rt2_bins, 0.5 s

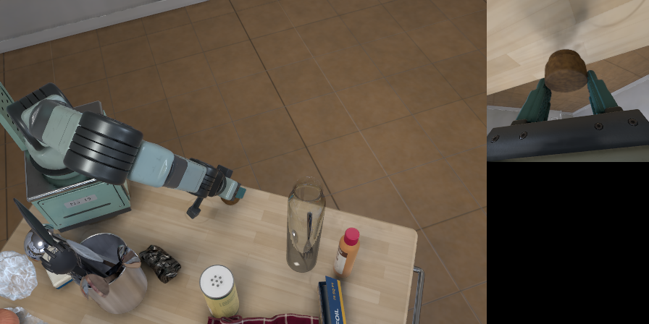R 365 -162 74, 37 32 -87, -65 76 0, 54. Camera 254 -817 1115, 13 57 -81, 95 -31 -7

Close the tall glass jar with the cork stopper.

0 147 93 209 129 128 84 137
